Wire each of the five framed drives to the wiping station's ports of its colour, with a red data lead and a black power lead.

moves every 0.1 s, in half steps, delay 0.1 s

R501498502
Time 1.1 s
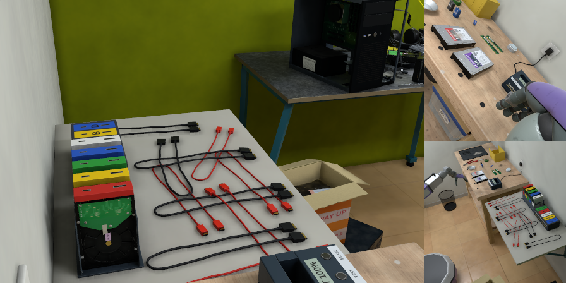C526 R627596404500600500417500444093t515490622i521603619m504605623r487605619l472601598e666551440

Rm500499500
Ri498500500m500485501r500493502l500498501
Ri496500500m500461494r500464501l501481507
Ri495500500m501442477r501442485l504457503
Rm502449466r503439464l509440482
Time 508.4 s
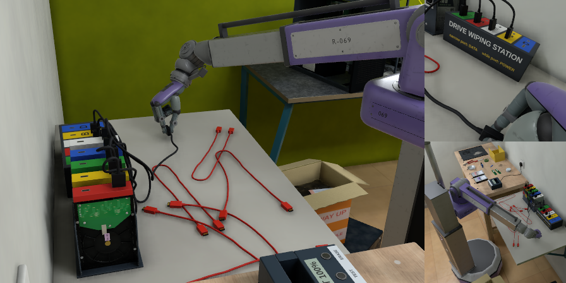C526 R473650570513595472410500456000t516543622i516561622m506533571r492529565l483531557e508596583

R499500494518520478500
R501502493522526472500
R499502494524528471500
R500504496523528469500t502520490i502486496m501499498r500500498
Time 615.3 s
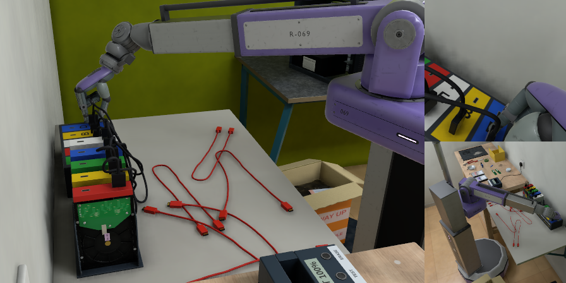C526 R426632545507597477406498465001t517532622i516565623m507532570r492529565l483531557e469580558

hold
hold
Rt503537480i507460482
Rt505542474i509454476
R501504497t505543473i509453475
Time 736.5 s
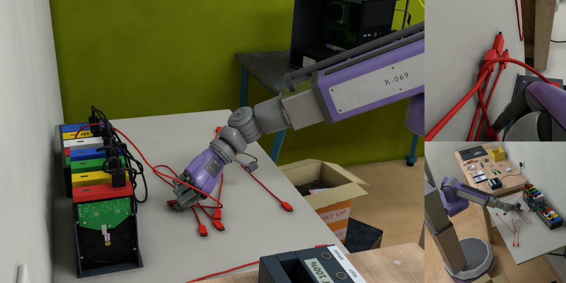C526 R485654479427567512488504401000t516543619i516561622m506536585r491531576l482531569e544605496

Rt506533476m500498496r500499496l502500496
Rt505533477i508460478m500498496r500499496l501499496
Rt505531479i508462480m500498496r500499496l501499496
Rt504530480i507463481m500498496r500499496l501499496
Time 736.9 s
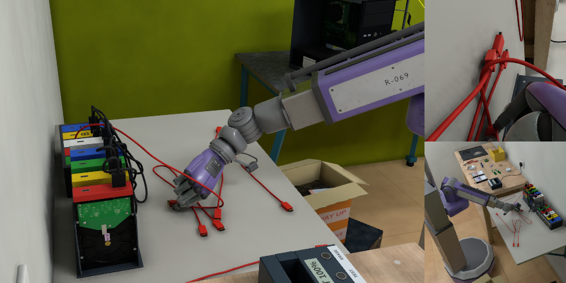C526 R485654479427568512488504401000t517544618i516561622m506535583r492530573l483531564e544605496

R500506500t503523486i506470487m500499496r500499496
R500500500t501516492i504479492m501499496r500499496l501500498
R500494500t500510496i502485496m501499496r500499496l500501498
R502490499t499507497i501490497m500499496r500500496
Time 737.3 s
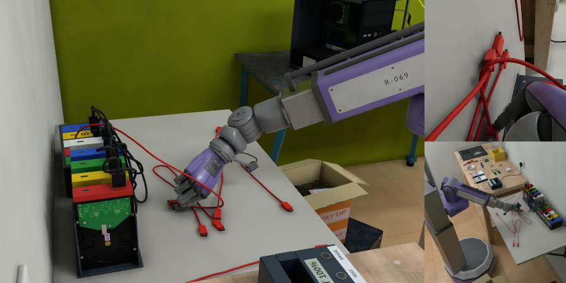C526 R485654479427568512488504401000t517543619i517561622m507534579r492528568l484530559e544605496

R501484497t500505498i500493498m500499496l500501499
R500476496t499499500i501500500m500499496r500500497l500501499
R503474492t499497501i500503500m500499496r500501498l500501501
R507478488t500501500i500499500m500500498l500500503
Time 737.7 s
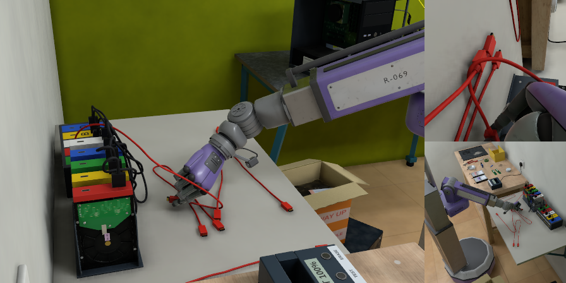C526 R485651478428568512488505401000t516540620i516562622m507533574r492528565l483531557e544602496

R509484487t500504499i500495499m500500499l501500502
Rt501509497i501490498m500500499r500501498l501500501
Rm500500498l501500500
Rt501506498i501494499r499500497l500500499
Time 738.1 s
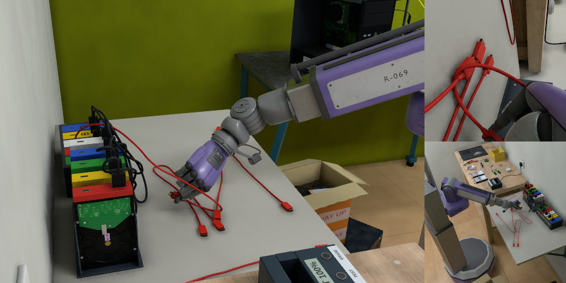C526 R487648476428568512488505401000t516541620i516561622m507533572r492529565l483531558e546599494

Rt500505499i500496499
R501498502501504497500t500504499l501500500
R506494508506522489500t500505499m500500501r500501500l501500502
R510490517508542479500t500504499m500500503r500501501l501500503
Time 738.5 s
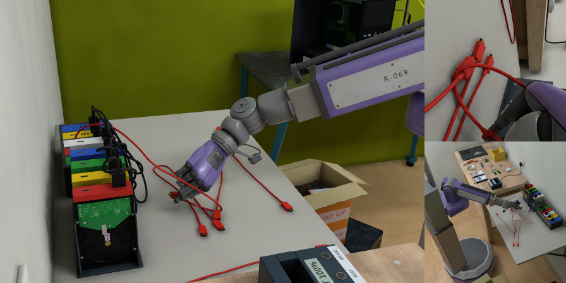C526 R487648477428568513487505401000t515541621i516561622m507533571r492529564l483531557e546599494

R512486521510556473500t500505499m500500504r500500502l501500504
R511486524511558473500t501506499i501495499
R511488524514558474500t501507498i501494499m500500501
R510492526514558474500t501508497i501493498m500500499r500500498l501500500
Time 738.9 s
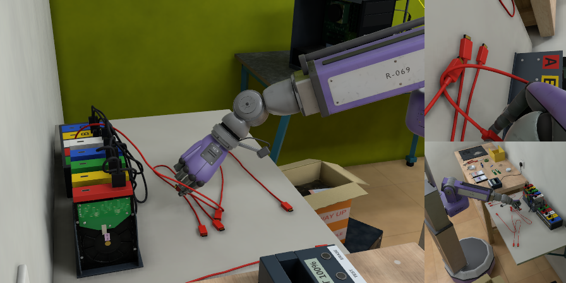C526 R489646481449577537458515411000t515541621i516561622m507533574r492529567l483531559e547592486

R509496529514560474500t500509497i501492498m500500498r500500497
R510500531513560472500i501491498m500500497l500500499
R511504532513560472500r499500497l500500499
R513508532513560472500t501508497r499500497
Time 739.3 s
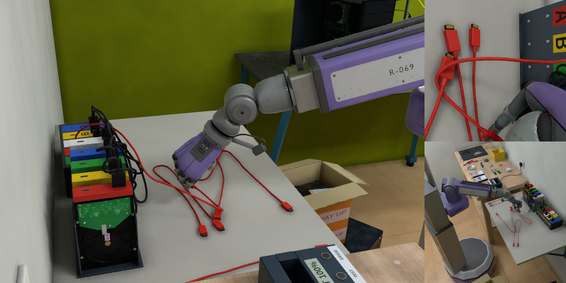C526 R493646488487579559429534439000t515542621i516562622m507533572r492529566l483531558e542587478

R517514532513560472500
R523520529512556474500
R526526523511548477500
R526526517508534483500
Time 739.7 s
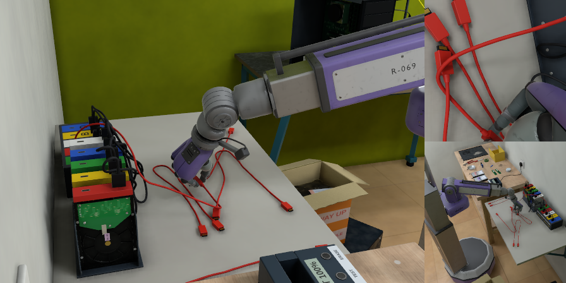C526 R498649494525574563419551472000t515541622i516561622m507533571r492529565l482531557e531588474

R518516509504520489500
R509506505t501507497i501493498m500499499l501500500
Rt500505498i500496499m500500501r500501499l501500502
Rt500504498m500500504r500501502l501500504
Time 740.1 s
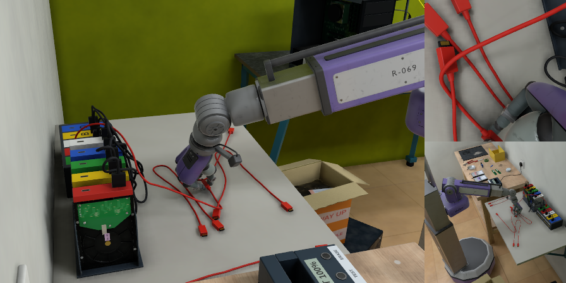C526 R501652496537570561419557483000t515541622i516561622m507533571r492529564l482531557e527591474

Rt500504499m500500505r500501503l501500505
Rm500500505r500500503
hold
Rm500501503r499500501l501501503
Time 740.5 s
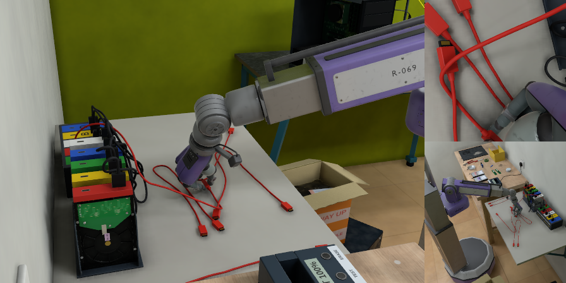C526 R501652496537570561419557483000t515541622i516561622m507533575r492530569l483530561e527591474

R500500500t500502499i500498500m500500501l500500501
Rt500500499i500501500m500500499r500500499l500500499
Rt500499500
hold
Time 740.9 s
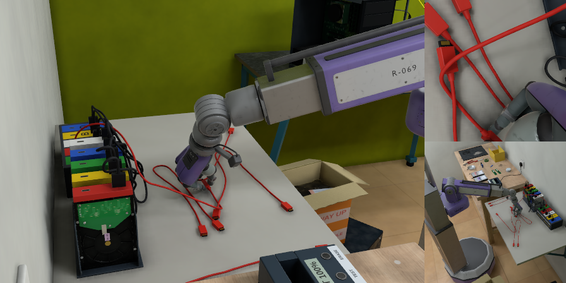C526 R501652496537570561419557483000t515540622i516562622m507533574r492530569l482530561e527591474

Rt500499500i500502500
Rt500499500i500503500
Rt500495499i500508500m500500501l500500501
Rt500491500i500512501m500501506r500501503l500500502
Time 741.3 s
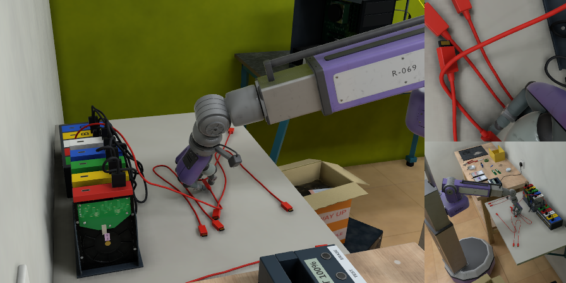C526 R501652496537570561419557483000t515538622i516562622m507533574r492530569l482530561e527591474

Rt500490500i499515500m500502507r499502505
Ri499517500m500502506l501500505
R497502499i499518500m499502504r499501506l500502507
R496504500i499519501m499501503l500502507
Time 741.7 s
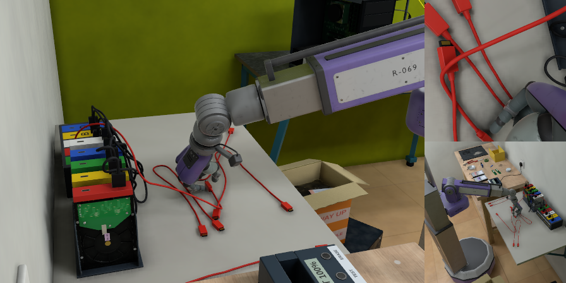C526 R501651496537570561419557483007t515529622i516566621m507535581r491531573l482530563e527591474

R493504499500500504500i499520501m500501503r500500503l500502504
R493504499498500514500i498521501l500501502
R493506499494500525500i498522501m500501502l500500502
R493506499493500532500i499523500m500500502
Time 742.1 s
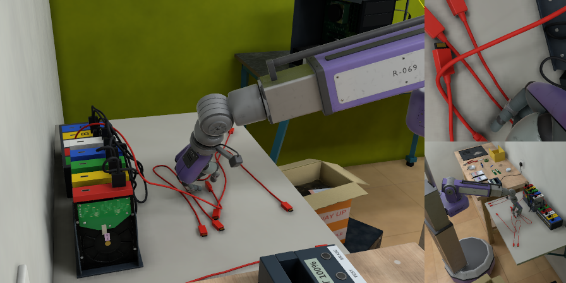C526 R500651496533573561416552483010t515527622i515569622m507536584r491532578l482532569e528591474

R491504500491500537500i499523500l500500501
R491502500492500539500i500522499
R495500498497498537500i500519499m500500501
R504498494508498532500
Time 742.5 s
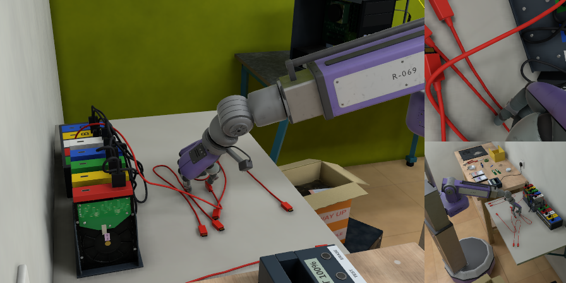C526 R498651495513581557406529481018t515527622i514585623m507536586r491532578l482532570e538592475

R511496490517498527500i501502500
R513496490520498524500i500486501
R512496488522496523500i500482501
R510496489522496523500i500484501
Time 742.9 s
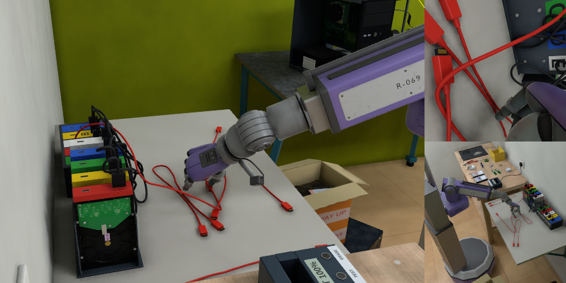C526 R499651494498576565403513482018t515527622i515584623m507536587r491532578l482532570e548596471

R506496490517498518500i501491500
R503498496510500511500i500494500
Ri500496500
Ri500497500
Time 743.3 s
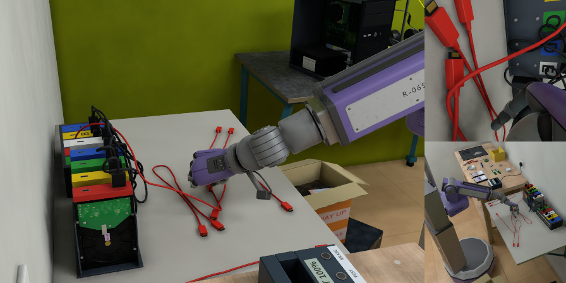C526 R500650493490568573402505482011t515527622i515571623m507536587r491532578l482532570e553600466

Ri500498500
hold
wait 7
B499500500
B497500500
